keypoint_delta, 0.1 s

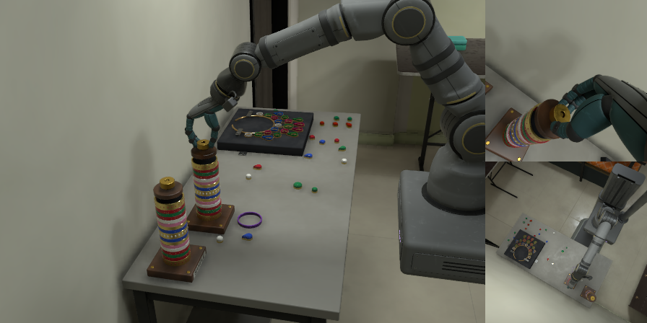R -106 496 1008, 1 100 -2, -93 1 36, 22, tips 12 23 104, 19 58 105, 3 57 105. Base. Camera 709, -2 48 88, 100 4 0

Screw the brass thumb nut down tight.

R499499499476501496522500509t502512497i499492498m500497499 B500500500
